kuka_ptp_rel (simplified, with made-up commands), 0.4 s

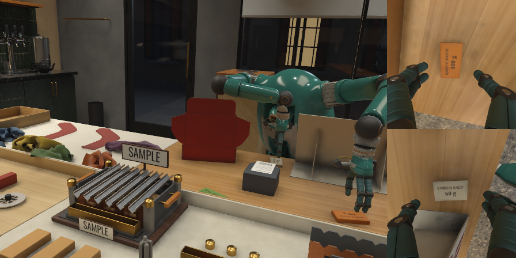R joints 118 21 -81 113 91 -83 -93, 292 92 72, 0 -1 -100, -87 -50 1, 122, tips 0 -70 146, 12 68 147, -12 68 147. L joints 122 82 -122 69 120 -68 38, 555 497 73, 0 0 -100, -80 -60 0, 88, tips 0 52 146, 12 -52 147, -12 -53 147. Torso joints 402. Base. Camera 1578 723 530, -72 -65 -26, -68 73 4

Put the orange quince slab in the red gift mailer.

R: PTP_REL {A1 -4.76, A2 -2.04, A3 -5.26, A4 -1.71, A5 -6.64, A6 3.24, A7 0.03}
R: GRIP(115.0)
R: SET_thumb({thumb_x 0.0, thumb_y 2.1, thumb_z 0.1})
R: SET_index({index_x 0.0, index_y 0.3, index_z 0.2})
R: SET_middle({middle_x 0.0, middle_y 0.7, middle_z 0.1})
L: PTP_REL {A1 -5.94, A2 -3.10, A3 -1.22, A4 -1.26, A5 2.22, A6 6.81, A7 -0.93}
L: GRIP(79.8)
L: SET_index({index_x 0.0, index_y 2.9, index_z 0.0})
L: SET_middle({middle_x 0.0, middle_y 2.7, middle_z -0.1})
